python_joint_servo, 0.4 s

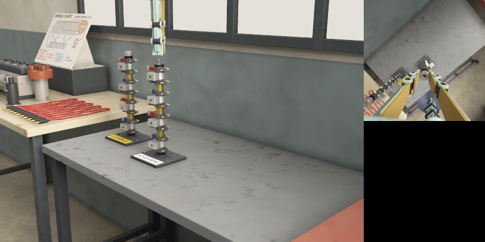R joints 35 29 107 0 44 -165, 617 -404 1091, 0 0 -100, -76 -65 0, 32. Torso joints 162. Camera -299 -1497 1227, 66 71 -26, 73 -68 -1
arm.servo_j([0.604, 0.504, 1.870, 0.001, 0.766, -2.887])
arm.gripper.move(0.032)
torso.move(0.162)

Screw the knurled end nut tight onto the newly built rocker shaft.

arm.servo_j([0.604, 0.512, 1.877, 0.001, 0.751, -2.887])
arm.gripper.move(0.023)
